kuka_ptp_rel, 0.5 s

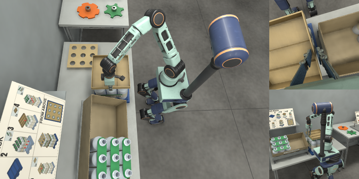R joints 46 37 73 111 -40 64 43, 459 71 914, 0 0 -100, -1 100 0, 22. Torso joints 267. Base. Camera 411 549 1941, -10 -40 -91, -99 6 9

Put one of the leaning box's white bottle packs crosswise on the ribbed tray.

PTP_REL {A1 -0.73, A2 -3.53, A3 4.79, A4 -4.63, A5 3.42, A6 6.63, A7 -3.70}
GRIP(55.0)
